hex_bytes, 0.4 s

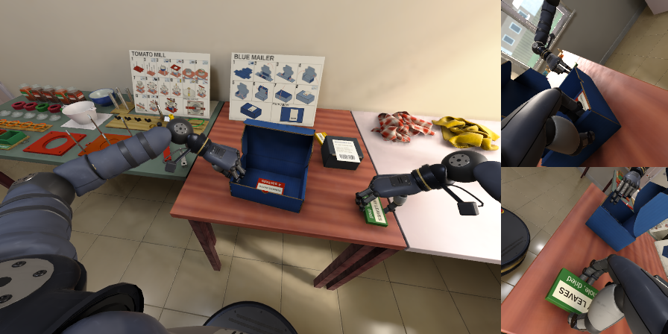R 377 498 297, 0 100 0, -97 0 24, 52, tips 15 11 125, 24 78 126, 6 78 126, -10 41 61, -22 40 55. L -51 468 390, 31 95 10, -88 24 40, 5, tips 15 -34 125, 24 -54 126, 5 -53 124, -10 -43 56, -22 -42 51. Base. Camera 523, 0 73 69, 100 0 0

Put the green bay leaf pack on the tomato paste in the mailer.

8C09CA59F7D97D2AB49BE8008008008008008008008008008008008008008008007F37E4781800800800D9E8038B381D80F7808127E677F815800800800800800800800800800
